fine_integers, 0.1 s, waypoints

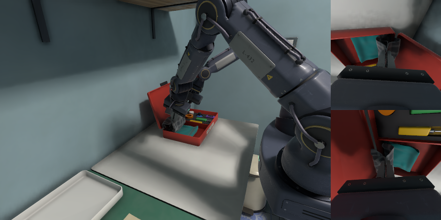R 553 -170 96, 34 34 -88, -93 0 -36, 4. L 555 -76 97, 34 -35 -88, 93 0 36, 4. Base. Camera 190 631 451, 47 -81 -36, -87 -49 -4
55331,-16971,9639,-19249,18109,-165,365,55494,-7600,9732,19218,18060,126,433,0,0,0

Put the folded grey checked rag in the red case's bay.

51166,-17004,5912,-19047,18616,136,0,51369,-7578,5949,19740,17976,-289,225,25,-103,-13
